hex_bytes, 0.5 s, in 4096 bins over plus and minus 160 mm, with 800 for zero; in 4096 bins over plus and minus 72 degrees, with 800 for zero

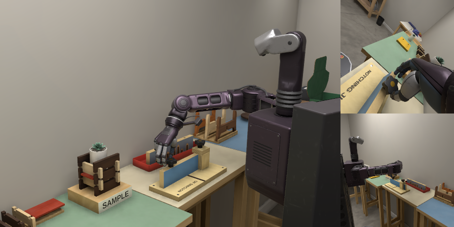R -4 535 1275, -1 100 0, -58 -1 -82, 39, tips 5 15 104, 20 66 106, 5 66 105, -9 34 55, -18 33 50. Base. Camera 641, 0 28 96, 100 -1 0

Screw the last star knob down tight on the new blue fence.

85B80A80280080080073F8457DE80A800800800800800800800800800800800800800800800
